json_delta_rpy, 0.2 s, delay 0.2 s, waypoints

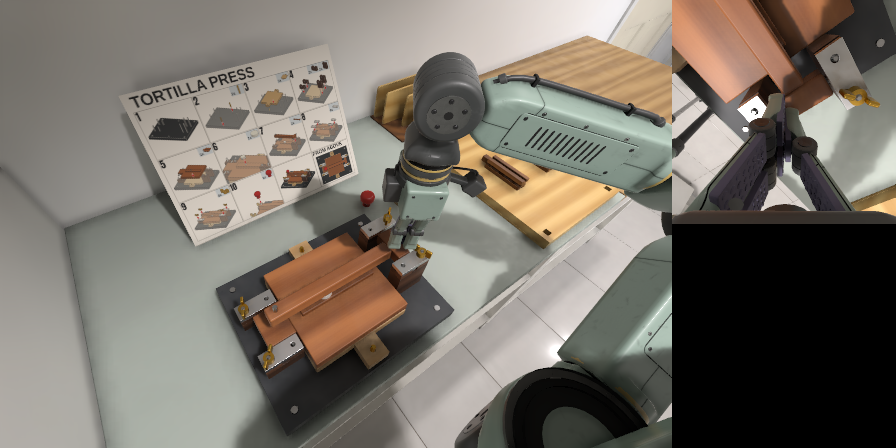R 533 18 1022, -1 0 -100, 96 -29 -1, 0. Base. Camera 261 218 1444, 60 -19 -78, -26 -96 3

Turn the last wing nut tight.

{"arm": {"position": {"x": -12.0, "y": -24.2, "z": 8.3}, "rotation": {"roll": -0.2, "pitch": -0.5, "yaw": -26.8}, "grip": 0.19}, "base": {"forward": 0.1, "left": -0.1, "turn_left": 0.0}}
